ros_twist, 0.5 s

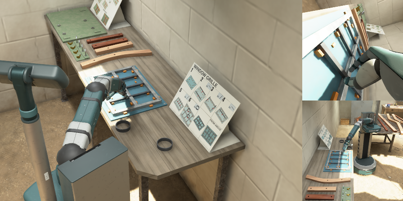R 544 -641 40, -10 -46 -88, 91 -40 10, 8, tips 15 30 124, 15 64 126, 7 43 72. Base. Camera -977 522 1431, 60 -53 -60, -67 -75 0

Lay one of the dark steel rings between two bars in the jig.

twist: {linear: {x: -0.181, y: 0.056, z: 0.048}, angular: {x: 0.24, y: -0.18, z: -0.43}}
gripper: {position: 0.008}
thumb: {thumb_x: 0.000, thumb_y: 0.000, thumb_z: 0.000}
index: {index_x: 0.000, index_y: 0.000, index_z: 0.000}
middle: {middle_x: 0.002, middle_y: -0.001, middle_z: 0.002}
cmd_vel: {linear: {x: 0.000, y: 0.000}, angular: {z: 0.000}}
